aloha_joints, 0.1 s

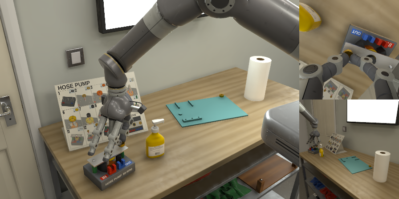R joints -67 53 -30 87 18 57 -114, 483 454 957, 0 0 -100, -56 83 0, 0, tips 0 -12 176, 30 120 161, 0 11 179, -30 119 162. Torso joints 878. Base. Camera -307 716 1535, 80 -38 -46, -44 -90 -1
[-1.173, 0.931, -0.526, 1.514, 0.306, 0.997, -1.993, 0.00, 0.000, -0.012, 0.176, 0.030, 0.120, 0.161, 0.000, 0.011, 0.179, -0.030, 0.119, 0.162, 0.878, 0.000, 0.000, 0.000]

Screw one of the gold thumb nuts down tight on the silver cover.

[-1.243, 0.968, -0.633, 1.514, 0.397, 1.036, -1.637, 0.00, 0.000, 0.001, 0.170, 0.030, 0.112, 0.167, 0.000, -0.011, 0.168, -0.030, 0.111, 0.168, 0.877, 0.000, 0.000, 0.000]
